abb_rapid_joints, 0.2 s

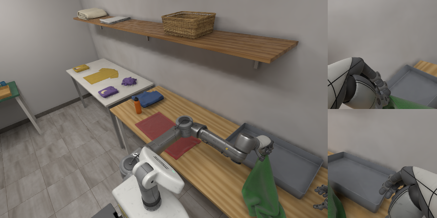R joints 98 92 -107 103 120 -26 14, 663 -423 248, 5 42 -91, 99 12 11, 63, tips 12 11 134, 25 90 135, 7 91 135, -11 91 131. L joints 91 23 -70 98 38 -82 82, 690 -157 328, 30 -8 -95, -92 23 -31, 0, tips 19 -49 132, 26 -62 136, 6 -61 135, -11 -55 132. Torso joints 692. Base. Camera -92 -326 1131, 50 64 -58, 74 -66 -9
T_ROB_R: MoveAbsJ [98.2,92.5,-106.6,103.1,120.4,-25.6,13.7], vmax, fine, tool0;
T_ROB_R: g_MoveTo 63.1;
T_ROB_R: Set_thumb [12.1,11.1,133.8];
T_ROB_R: Set_index [24.6,90.3,135.3];
T_ROB_R: Set_middle [6.6,90.5,134.8];
T_ROB_R: Set_ring [-11.3,91.0,131.3];
T_ROB_L: MoveAbsJ [91.4,22.6,-70.4,97.7,38.5,-82.2,82.1], vmax, fine, tool0;
T_ROB_L: g_MoveTo 0.0;
T_ROB_L: Set_thumb [18.5,-49.4,132.1];
T_ROB_L: Set_index [26.1,-61.7,136.0];
T_ROB_L: Set_middle [5.7,-61.1,135.1];
T_ROB_L: Set_ring [-11.3,-55.0,131.6];
Set_torso [691.8];
Set_base [0.0,0.0,0.0];

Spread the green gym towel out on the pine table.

T_ROB_R: MoveAbsJ [95.9,92.9,-103.2,101.7,127.1,-27.3,9.6], vmax, fine, tool0;
T_ROB_R: g_MoveTo 63.3;
T_ROB_R: Set_thumb [12.4,10.8,133.8];
T_ROB_R: Set_index [24.6,89.6,135.3];
T_ROB_R: Set_middle [6.6,89.9,134.9];
T_ROB_R: Set_ring [-11.2,90.4,131.3];
T_ROB_L: MoveAbsJ [93.7,24.5,-69.3,99.6,38.8,-83.2,82.2], vmax, fine, tool0;
T_ROB_L: Set_thumb [20.5,-72.9,119.8];
T_ROB_L: Set_index [21.8,-42.3,127.7];
T_ROB_L: Set_middle [6.2,-52.5,130.3];
T_ROB_L: Set_ring [-11.4,-55.0,131.6];
Set_torso [693.1];
Set_base [0.0,-0.1,0.0];
